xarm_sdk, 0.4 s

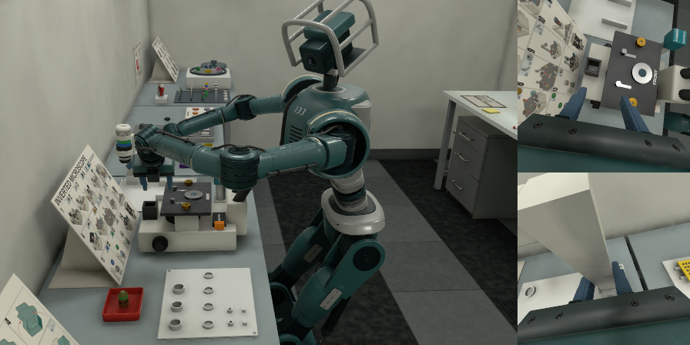R 693 -423 87, 79 -2 -61, 0 -100 3, 30. L 533 85 224, -1 -51 -86, -100 0 1, 60. Base. Camera 367 1456 847, -9 -92 -39, -100 8 3
right.set_servo_cartesian([693.3, -422.8, 87.0, 176.9, -52.3, 2.5])
right.set_gripper_position(230)
left.set_servo_cartesian([532.8, 85.0, 224.5, 179.1, -30.4, -89.4])
left.set_gripper_position(466)
base.move(0.0, 0.0, 0.0)

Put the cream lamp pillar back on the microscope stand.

right.set_servo_cartesian([691.4, -418.1, 155.2, 178.0, -52.5, 3.1])
right.set_gripper_position(141)
left.set_servo_cartesian([531.1, 86.6, 225.9, 179.4, -30.5, -89.5])
base.move(0.1, 0.0, 0.0)
